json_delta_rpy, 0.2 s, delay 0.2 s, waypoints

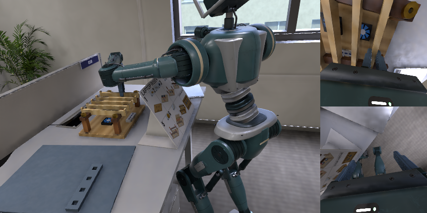R 327 -133 209, 0 0 -100, 0 -100 0, 110. L 541 288 124, 0 0 -100, 66 -75 0, 13. Base. Camera -617 766 605, 77 -48 -43, -56 -82 -9

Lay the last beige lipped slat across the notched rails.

{"right": {"position": {"x": 0.1, "y": 0.0, "z": 0.6}}, "left": {"position": {"x": 0.2, "y": 0.0, "z": -2.7}, "rotation": {"roll": 0.0, "pitch": -0.1, "yaw": 0.0}, "grip": 0.06}, "base": {"forward": 0.7, "left": -0.4, "turn_left": -0.1}}
